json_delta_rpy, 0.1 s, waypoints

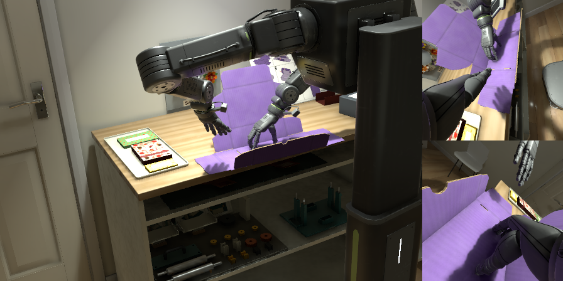R 429 -3 856, 0 0 -100, 21 98 0, 73, tips 13 -1 105, 17 86 105, 3 83 105, -11 84 102, -24 83 88. L 377 239 952, -14 18 -97, -58 78 23, 26, tips 47 -87 63, 23 -122 80, 4 -129 85, -14 -120 85, -34 -103 71. Base. Camera -881 991 1597, 79 -47 -40, -53 -84 -7

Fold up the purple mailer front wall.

{"right": {"position": {"x": -12.7, "y": -18.3, "z": 5.9}, "rotation": {"roll": 0.1, "pitch": 0.1, "yaw": -0.5}, "thumb": {"thumb_x": 0.0, "thumb_y": -1.8, "thumb_z": -0.5}, "index": {"index_x": 0.6, "index_y": 0.8, "index_z": -0.7}, "middle": {"middle_x": 0.1, "middle_y": -0.3, "middle_z": 0.2}, "ring": {"ring_x": 0.0, "ring_y": -0.4, "ring_z": -0.1}, "little": {"little_x": 0.0, "little_y": -0.1, "little_z": 0.3}}, "left": {"position": {"x": 72.7, "y": 0.6, "z": 7.4}, "rotation": {"roll": 4.5, "pitch": 3.5, "yaw": 0.1}, "thumb": {"thumb_x": -0.5, "thumb_y": -0.6, "thumb_z": -0.6}, "index": {"index_x": 0.0, "index_y": 0.8, "index_z": 0.0}, "middle": {"middle_x": 0.1, "middle_y": 0.0, "middle_z": 0.0}, "ring": {"ring_x": -0.3, "ring_y": -2.5, "ring_z": -3.8}, "little": {"little_x": -0.1, "little_y": -0.5, "little_z": -1.0}}, "base": {"forward": 0.3, "left": 0.1, "turn_left": 0.0}}
